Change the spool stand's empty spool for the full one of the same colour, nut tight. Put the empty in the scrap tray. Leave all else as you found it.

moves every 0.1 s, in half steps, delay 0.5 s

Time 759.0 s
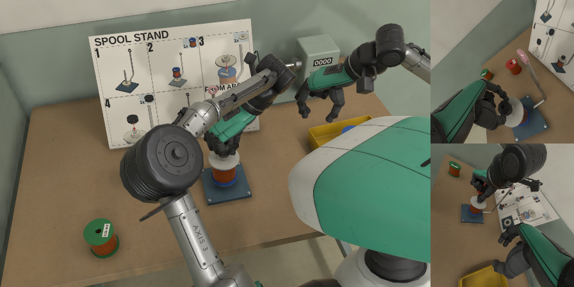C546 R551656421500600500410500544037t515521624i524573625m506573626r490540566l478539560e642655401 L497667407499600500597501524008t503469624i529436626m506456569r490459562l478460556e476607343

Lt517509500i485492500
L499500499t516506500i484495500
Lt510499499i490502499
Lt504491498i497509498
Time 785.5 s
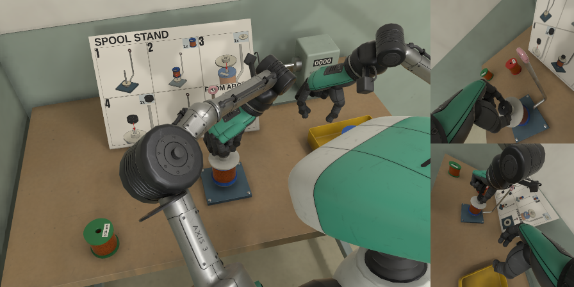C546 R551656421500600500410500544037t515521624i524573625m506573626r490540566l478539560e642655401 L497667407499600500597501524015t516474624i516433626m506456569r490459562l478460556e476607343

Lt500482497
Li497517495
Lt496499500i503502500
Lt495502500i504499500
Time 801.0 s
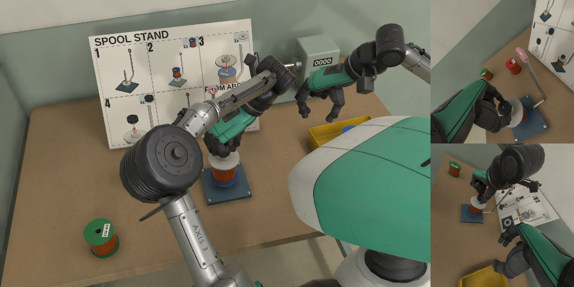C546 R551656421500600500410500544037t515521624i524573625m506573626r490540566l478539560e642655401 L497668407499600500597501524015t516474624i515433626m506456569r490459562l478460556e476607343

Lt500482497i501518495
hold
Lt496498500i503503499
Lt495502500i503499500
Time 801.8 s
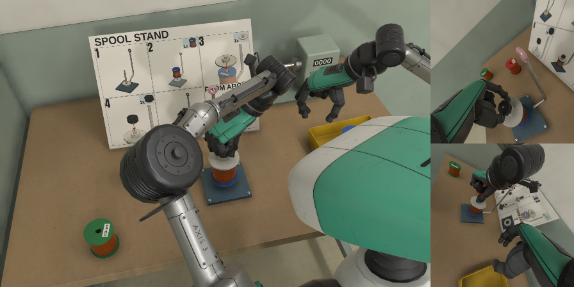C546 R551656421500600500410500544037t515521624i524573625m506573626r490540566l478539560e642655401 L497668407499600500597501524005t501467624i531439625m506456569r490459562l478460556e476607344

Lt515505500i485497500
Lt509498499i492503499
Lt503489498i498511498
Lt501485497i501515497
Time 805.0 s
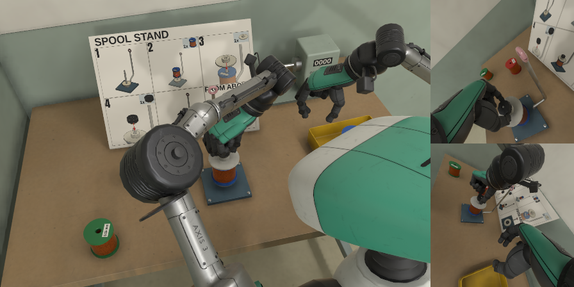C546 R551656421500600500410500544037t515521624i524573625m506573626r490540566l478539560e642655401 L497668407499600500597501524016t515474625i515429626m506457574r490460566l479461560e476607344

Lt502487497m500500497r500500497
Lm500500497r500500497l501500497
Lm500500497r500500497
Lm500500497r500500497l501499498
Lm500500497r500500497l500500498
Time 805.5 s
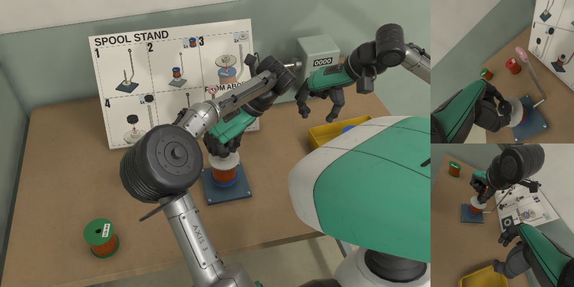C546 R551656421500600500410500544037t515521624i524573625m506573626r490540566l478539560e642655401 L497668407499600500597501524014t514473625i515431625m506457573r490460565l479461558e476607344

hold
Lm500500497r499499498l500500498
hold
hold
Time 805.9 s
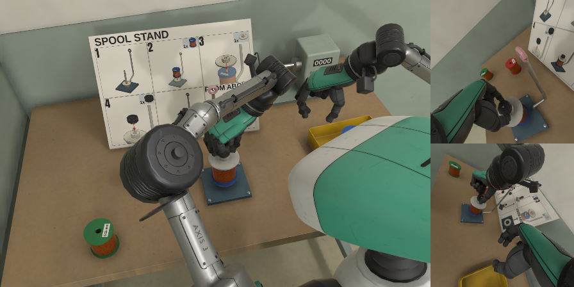C546 R551656421500600500410500544037t515521624i524573625m506573626r490540566l478539560e642655401 L497668407499600500597501524014t514473625i515432626m506457569r490460561l479461555e476607344

Lm500499498r500499499l500499499
hold
hold
Lm500499500r500499499l500499499
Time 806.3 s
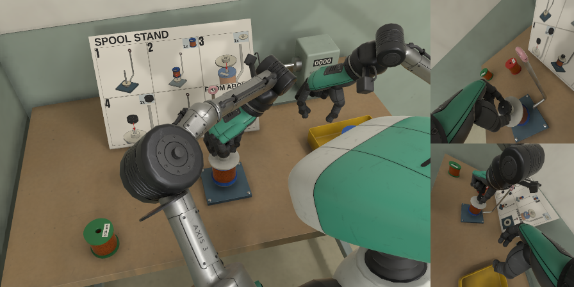C546 R551656421500600500410500544037t515521624i524573625m506573626r490540566l478539560e642655401 L497668407499600500597501524014t515473625i515432626m506456565r490460558l479460553e476607344

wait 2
Lt501493498i501507498m500501501r500501501l500501501
Lt500504500i500496500m500501502r500501502l500501502
Lt500505500i500495500m500501503r500501503l501501503
Lt501504500r500500503
Li499498500m500500502
Lt502500500m500500502r500500502l500500501
Lt501499500i499501500l500500501
Lt501494500i500505500l500500501
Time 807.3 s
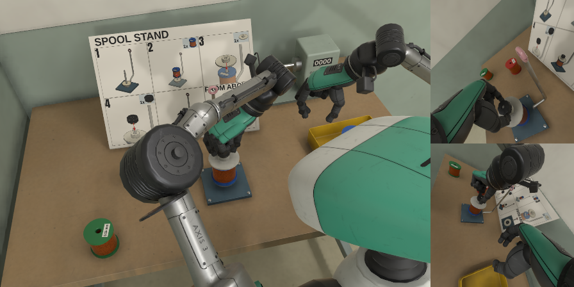C546 R551656421500600500410500544037t515521624i524573625m506573626r490540566l478539560e642655401 L497668407499600500597501524017t514475624i515430625m506456564r490459558l478459552e476607344

Lt500488499i501512499m500500501r500500501
Lt500484497i502516497l500500501
Lt497486497i502514497
Li503514497m500500501r500500501
Lt496486497i504514497
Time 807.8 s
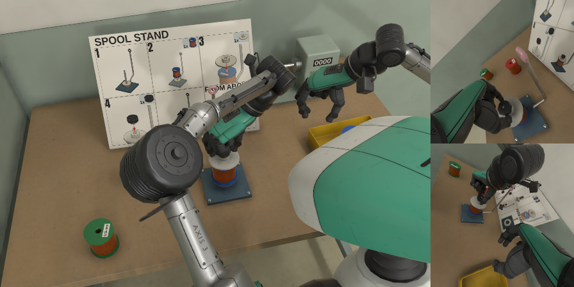C546 R551656421500600500410500544037t515521624i524573625m506573626r490540566l478539560e642655401 L497668407499600500597501524021t516477624i514427625m506456567r490459561l478460555e476607344

Lt496485496i505514496
Lt495484497i505515496
Lt496482497i505516496
Lt497482497i504516496
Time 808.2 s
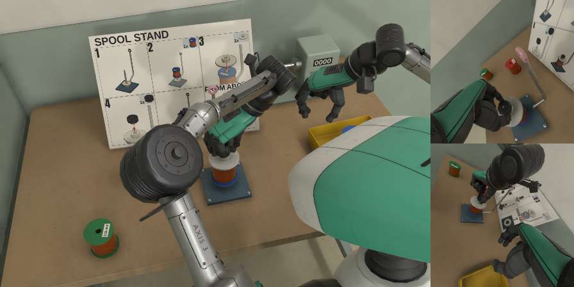C546 R551656421500600500410500544037t515521624i524573625m506573626r490540566l478539560e642655401 L497668407499600500597501524014t515473625i515432626m507456568r490459562l478460556e476607344

Lt499481498i502517496l501500501
Li499517496m500500501
Lt496498500i503503500
Lt495501500i504500500
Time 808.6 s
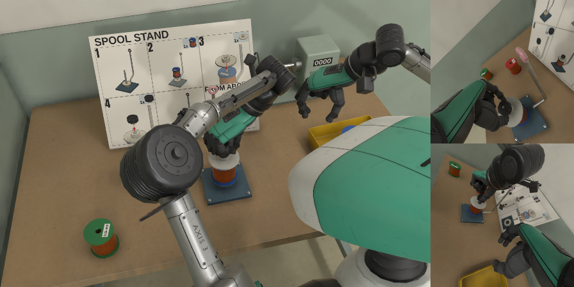C546 R551656421500600500410500544037t515521624i524573625m506573626r490540566l478539560e642655401 L497668407499600500597501524013t508472625i521433626m507456569r490459562l478460556e476607344

Lt495502499i503499499
Lt500505500i499495500
Lt509508500i492492500
Lt516509500i484491500
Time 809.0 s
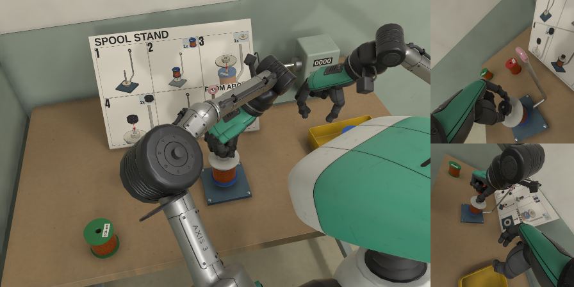C546 R551656421500600500410500544037t515521624i524573625m506573626r490540566l478539560e642655401 L497668407499600500597501524005t500466625i530437626m507456569r490459563l479460557e476607344

Lt518507500i484494500
Lt512501500i490501500
Lt505492499i497509499
Lt501485497i501515497
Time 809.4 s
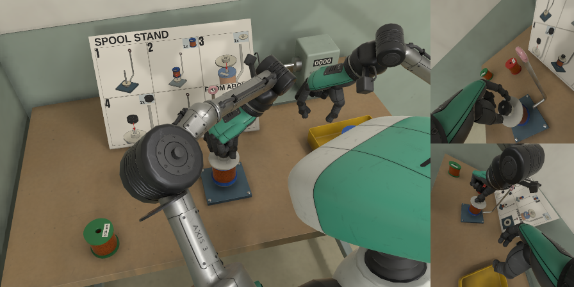C546 R551656421500600500410500544037t515521624i524573625m506573626r490540566l478539560e642655401 L497668407499600500597501524010t497470624i532434626m507456570r490459563l479460557e476607344

Lt497485497i502515497
hold
Lt497486497i503514497
Lt496485496i504514496
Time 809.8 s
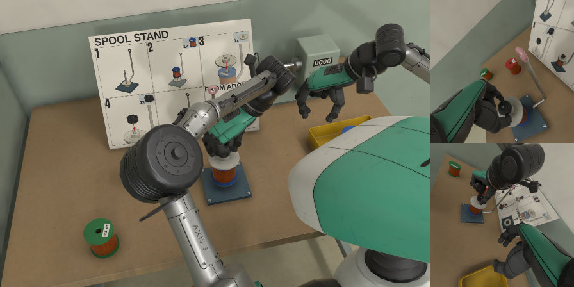C546 R551656421500600500410500544037t515521624i524573625m506573626r490540566l478539560e642655401 L497668407499600500597501524019t516476625i515428626m507456570r490459563l479460557e476607344

Lt495484497i505515496
Lt495483497i505515496
Lt496482497i504516496
Lt499482498i503517496
Lt501482498i501517496
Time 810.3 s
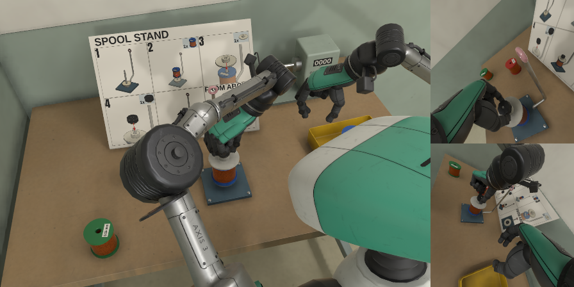C546 R551656421500600500410500544037t515521624i524573625m506573626r490540566l478539560e642655401 L497668407499600500597501524014t514473625i516432626m507456570r490459563l479460557e476607344

Lt496496500i504504500
Lt495499500i503501500
Lt495502499i504499499
Lt498503500i501497500
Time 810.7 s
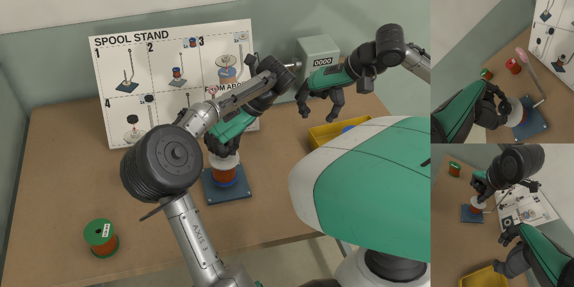C546 R551656421500600500410500544037t515521624i524573625m506573626r490540566l478539560e642655401 L497668407499600500597501524011t505470625i524433626m507456570r490459563l479460557e476607344

Lt505507500i495493500
Lt514509500i487491500
Lt518508500i483493500
Lt514503500i487498500
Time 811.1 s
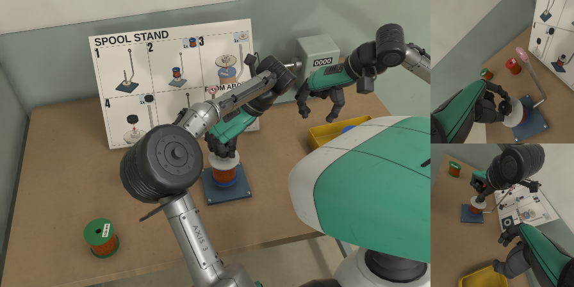C546 R551656421500600500410500544037t515521624i524573625m506573626r490540566l478539560e642655401 L497668407499600500597501524006t498467625i531437626m507456570r490459563l479460557e476607344

Lt507495499i494506499
Lt503488498i500513498
Lt501485497i502516497
Lt498486497
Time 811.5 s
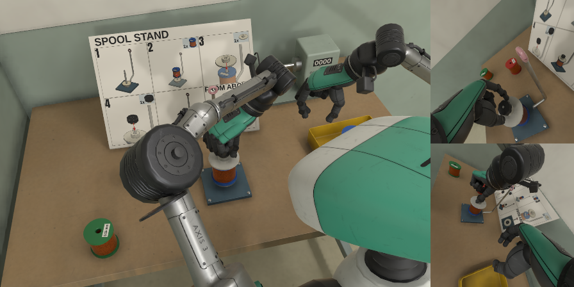C546 R551656421500600500410500544037t515521624i524573625m506573626r490540566l478539560e642655401 L497668407499600500597501524015t502473625i527430626m507456570r490459563l479460557e476607344

Lt497486497i502513497
Lt496486496i503514496
Lt495485496i505514496
Lt495484497i506515496
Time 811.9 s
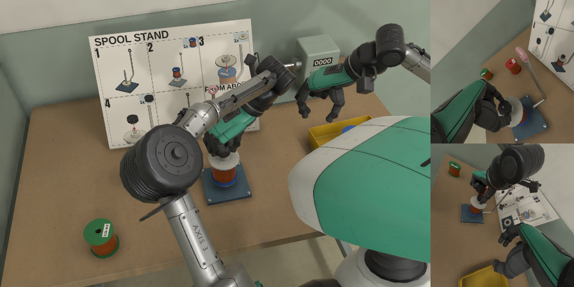C546 R551656421500600500410500544037t515521624i524573625m506573626r490540566l478539560e642655401 L497668407499600500597501524015t516474625i515431625m507456570r490459563l479460557e476607344

Lt495482497i505515496
Lt497481497i504516496
Lt499482498i502517496
Lt501483498
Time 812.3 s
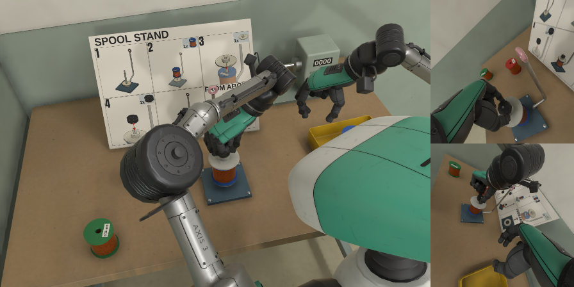C546 R551656421500600500410500544037t515521624i524573625m506573626r490540566l478539560e642655401 L497668407499600500597501524014t512473625i517432626m507456570r490459563l479460557e476607344

Lt495498500i503502500
Lt494501499i504499500
Lt495502499i503498500
Lt501506500i498495500
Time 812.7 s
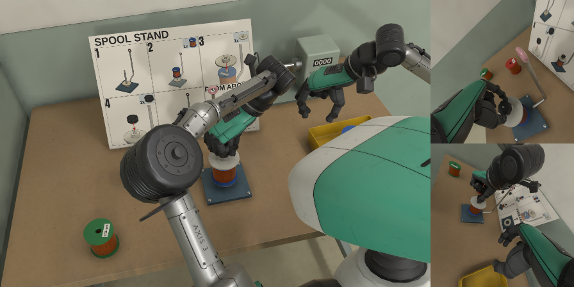C546 R551656421500600500410500544037t515521624i524573625m506573626r490540566l478539560e642655401 L497668407499600500597501525008t504469625i527435626m507456570r490459563l479460557e476607344

Lt510509500i490491500
Lt517509500i484492500
Lt517506500i485495500
Lt510499499i491502499
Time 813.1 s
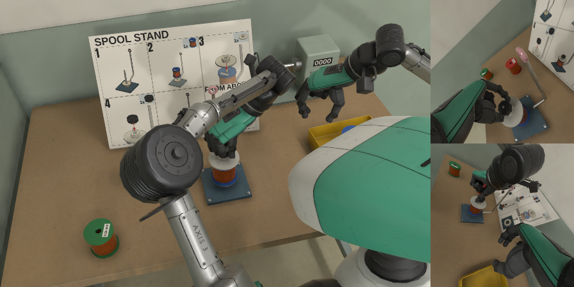C546 R551656421500600500410500544037t515521624i524573625m506573626r490540566l478539560e642655401 L497668407499600500597501525005t497467624i532437626m507456570r490459563l479460557e476607344

L500500500t504490498i498510498
Lt501485497i501515497
Lt498486498i502514498
L499500499t497487498
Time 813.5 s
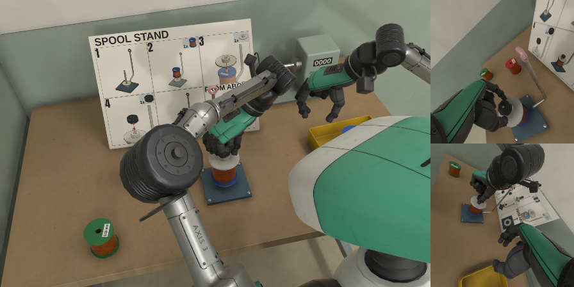C546 R551656421500600500410500544037t515521624i524573625m506573626r490540566l478539560e642655401 L497668407499600500597501524019t509476625i520428626m507456570r490459563l479460557e476607344

Lt497487497i504513497
Lt496485496i505514496
Lt495484497i506514496
Lt494483497i505515496
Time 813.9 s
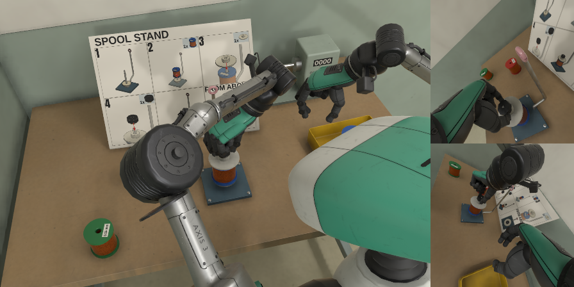C546 R551656421500600500410500544037t515521624i524573625m506573626r490540566l478539560e642655401 L497668407499600500597501524014t515473624i515432625m507456569r490459563l479460557e476608344

Lt495482497i504515496
Lt496481497i502516496
Li500516496
Lt492494499i504504500
Lt491497499i505501500
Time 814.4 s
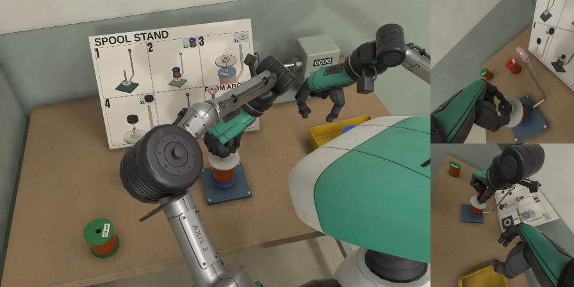C546 R551656421500600500410500544037t515521624i524573625m506573626r490540566l478539560e642655401 L497668407499600500597501525013t512473625i520433626m507456570r490459563l479460557e476607343

Lt492499499i505499500
L500498500t498502499i500496499
Lt507507500i493493500
Lt515509500i485491500
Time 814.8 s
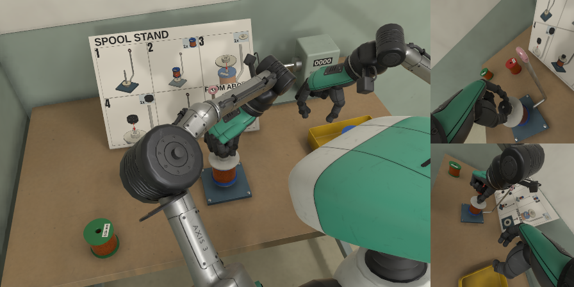C546 R551656421500600500410500544037t515521624i524573625m506573626r490540566l478539560e642655401 L497668407499600500597501525009t505470626i528436626m507456570r490459563l479460557e476607344

Lt518508500i483494500
Lt513502500i489499500
Lt506493499i496507499
Lt502486498i501514498
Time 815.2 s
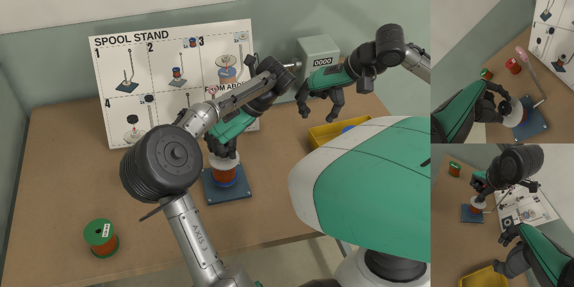C546 R551656421500600500410500544037t515521624i524573625m506573626r490540566l478539560e642655401 L497668407499600500597501524008t496469624i533436626m507456570r490459563l479460557e476608344

Lt501484497i501515497
Lt498485497i502514497
Lt497485497
Lt496484496i504514496
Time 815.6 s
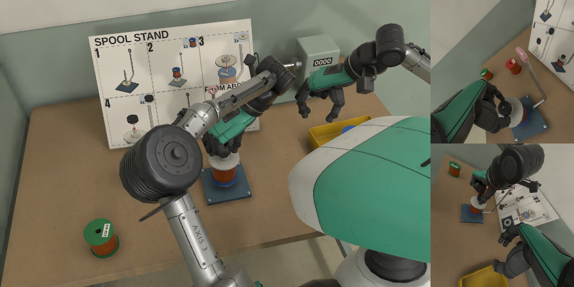C546 R551656421500600500410500544037t515521624i524573625m506573626r490540566l478539560e642655401 L497668407499600500597501524020t514477625i515427626m507456570r490459563l479460557e476607343

Lt496483496i506514496
Lt496483496i506515496
Lt497483497i505515496
Lt498482498i504516496
Lt499481498i502516496
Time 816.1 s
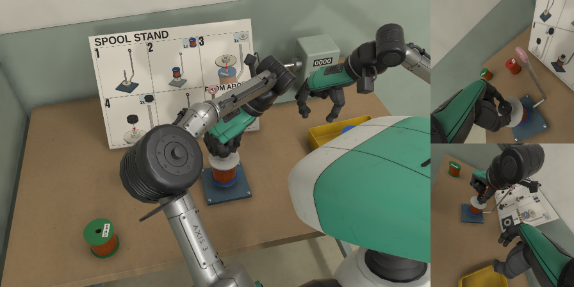C546 R551656421500600500410500544037t515521624i524573625m506573626r490540566l478539560e642655401 L497668407499600500597501524015t514474625i515432626m507456570r490459563l479460557e476607343

hold
Lt493496499i504502500
Lt491499498i505499500
L500500500t494500499i503498500
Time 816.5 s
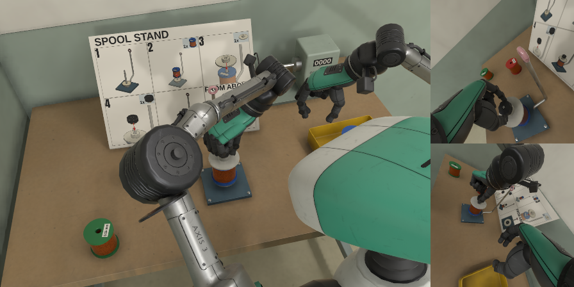C546 R551656421500600500410500544037t515521624i524573625m506573626r490540566l478539560e642655401 L497668407499600500597501525011t507471625i523434626m507456570r490459563l479460557e476607343

L501498499t502505500i496494500
Lt512508500i488491500
Lt518508500i483492500
Lt515504499i486497500
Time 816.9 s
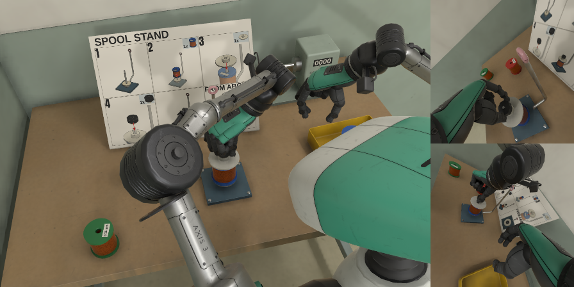C546 R551656421500600500410500544037t515521624i524573625m506573626r490540566l478539560e642655401 L497668407499600500597501525008t502469626i530437626m507456570r490459563l479460557e476607344

Lt509497499i493504500
Lt503489498i499512498
Lt502484497i502515497
Lt498485497i502514497
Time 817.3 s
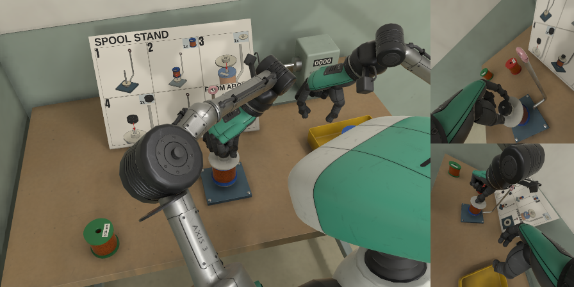C546 R551656421500600500410500544037t515521624i524573625m506573626r490540566l478539560e642655401 L497668407499600500597501524013t501472625i528431626m507456570r490459563l479460557e476607343

Lt497486497
Li503514497
Lt497485497i505514496
Lt497484497i506514496
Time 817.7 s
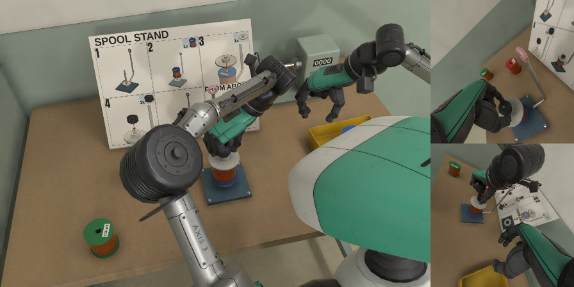C546 R551656421500600500410500544037t515521624i524573625m506573626r490540566l478539560e642655401 L497668407499600500597501524016t515475624i515431626m507456570r490459563l479460557e476607343

Lt497483497i506515496
Lt498483497i505516496
Lt498483498i503517496
L500500503t500482498i500516496
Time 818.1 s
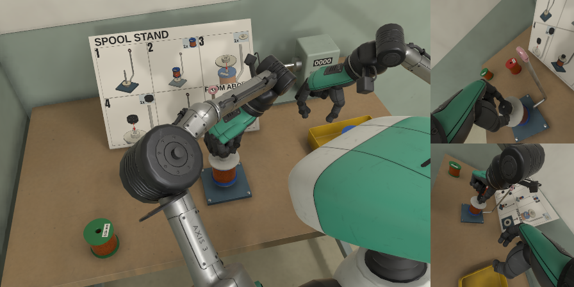C546 R551656421500600500410500544037t515521624i524573625m506573626r490540566l478539560e642655401 L497668407499600500597501524014t512473624i516432626m507456570r490459563l479460557e476607343

Lt494496500i504503500
Lt493499499i505500500
Lt493500499i504499500
Lt500504500i499496500
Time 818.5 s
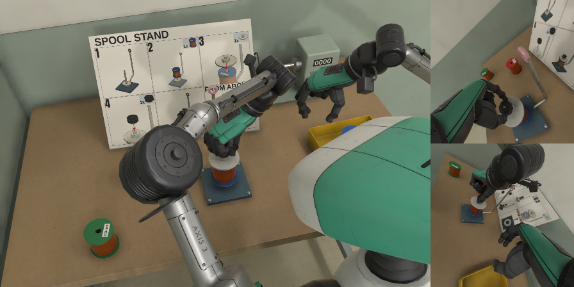C546 R551656421500600500410500544037t515521624i524573625m506573626r490540566l478539560e642655401 L497668407499600500597501525009t505469625i526435626m507456570r490459563l479460557e476607343

L500498500t508508500i491492500
Lt516509500i484491500
Lt517507500i484494500
Lt512500499i490501499
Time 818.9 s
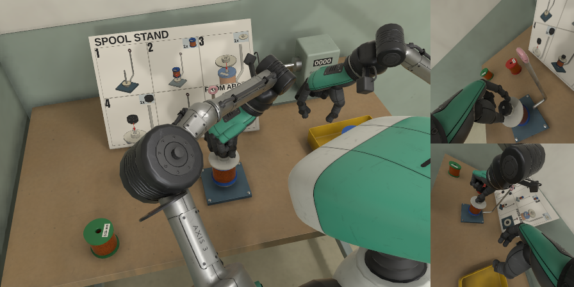C546 R551656421500600500410500544037t515521624i524573625m506573626r490540566l478539560e642655401 L497668407499600500597501525007t497468625i533437626m507456570r490459563l479460557e476607344

Lt505492499i497509499
Lt502485497i501515497
Lt498485497i502515497
Lt497486497
